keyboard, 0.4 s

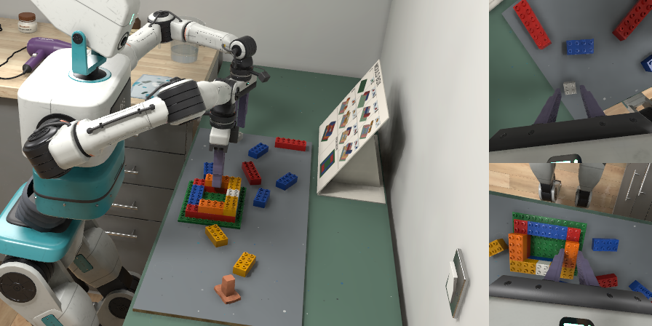R 14 972 1590, 0 100 0, 8 0 100, 30. L 61 971 1906, 0 100 0, -48 0 -88, 48. Base. Camera 1024, 4 50 87, 100 -9 0

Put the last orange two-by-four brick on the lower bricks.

R> r7 z11 L> f21 x5
